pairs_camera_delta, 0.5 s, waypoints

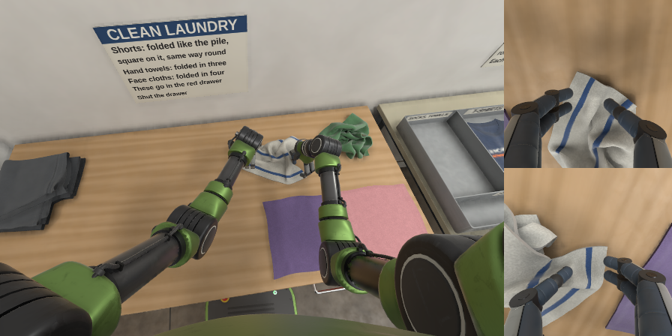R 194 -3 983, 0 49 87, 55 73 -41, 44, tips 0 -31 146, 12 31 147, -12 30 146. L -5 -39 1003, 0 50 87, 6 -87 50, 45, tips 0 32 146, 12 -30 147, -12 -30 147. Base. Head -5 60. Camera 1705, 0 -50 -87

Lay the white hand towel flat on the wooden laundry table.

R: position x=-1 y=+18 z=+30 rotation rx=-0.5 ry=-0.1 rz=+0.0 grip=+1 thumb thumb_x=+0 thumb_y=+0 thumb_z=+0 index index_x=+0 index_y=+0 index_z=+0 middle middle_x=+0 middle_y=+1 middle_z=+0 | L: position x=-2 y=+17 z=+30 rotation rx=-0.1 ry=-0.1 rz=+0.0 grip=+1 thumb thumb_x=+0 thumb_y=+0 thumb_z=+0 index index_x=+0 index_y=+0 index_z=+0 middle middle_x=+0 middle_y=+0 middle_z=+0 | base forward=+0 left=+0 turn_left=+0.0 | head pan=+0.1 tilt=+0.0
